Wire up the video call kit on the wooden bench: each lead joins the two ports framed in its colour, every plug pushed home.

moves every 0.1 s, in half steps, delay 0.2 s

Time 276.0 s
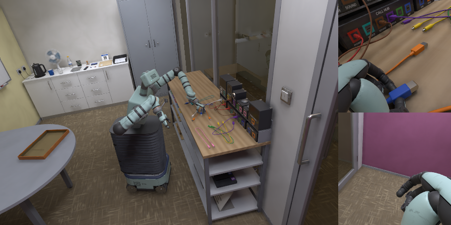C530 R476693546552585499497500400037t512505595i513573596m505537562e391689546 L540754671490588454402500521004t516473591i515451592m505461551e495673751

hold
hold
Lt500491496i502509495
L498496502t500499500i500500501m500500499
Lt500501500i500499500
Lt500501500i499498500
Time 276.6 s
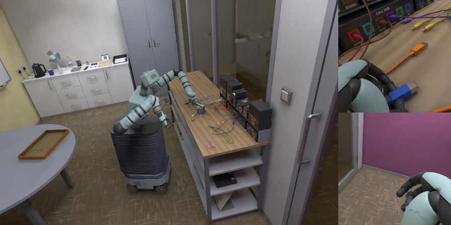C530 R476693546552585499497500400037t512505595i513573596m505537562e391689546 L540754671490588454402500521005t516474591i515451592m505461552e495673751

Lt500502499i499498499
Lt500503499i499497499m500500501
Lt499507499i499492499m500501504
Lt499504500m500503506
Lm500501506
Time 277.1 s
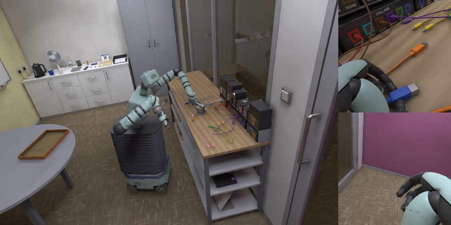C530 R476693546552585499497500400037t512505595i513573596m505537562e391689546 L540754671490588454402500521009t516477590i515448592m505461551e495673751

Lm500500505
Lt499499500m500500505e503508504
L498496502m500500504
L498492500
L498490500
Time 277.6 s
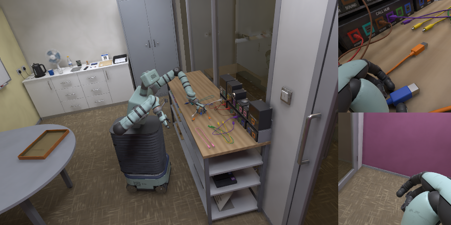C530 R476693545552585499497500400037t512505595i513573596m505537562e391689546 L540754671490588454402500521016t515480590i514441592m505463559e495673752

L498482502m500500501
L498470502
L497458507
L501444514e478460504
L501428514e473458509
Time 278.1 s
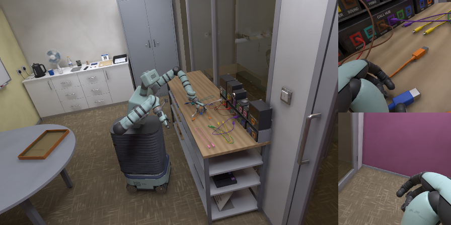C530 R476693546552585499497500400037t512505595i513573596m505537562e391689546 L540750671490588454402500521015t514480590i514441592m505463562e493670752

L500414510e472464515
L499418506e479480520
L498436502e487490517
L496460503e493496507
hold
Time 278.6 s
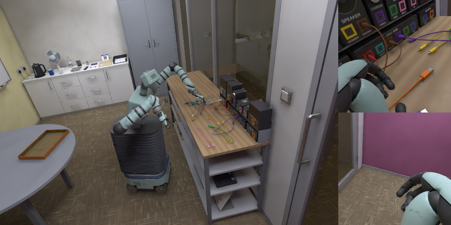C530 R476693546552585499497500400037t512505595i513573596m505537562e391688546 L541732674490588454402500521015t514480590i514441592m505463562e486660756

hold
hold
hold
hold
hold
L498498502
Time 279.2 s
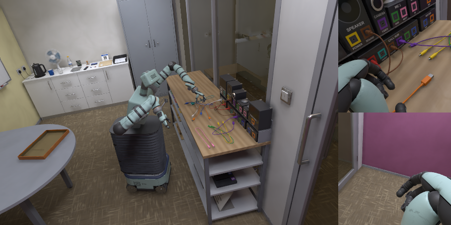C530 R476693546552585499497500400037t512505595i513573596m505537562e391689546 L541726674490588454402500521015t514480590i514441592m505463562e485659757

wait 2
B499497500
B498490500
B496480500
B493469500
B491459500
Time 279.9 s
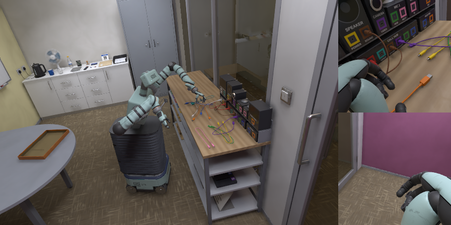C530 R475693544552585498497499400037t512505595i513573596m505537562e390689544 L540726672490588454402500521015t514480590i514441592m505463562e484660756

B490451500
B488444500
B487440500
B486437500
B486436500
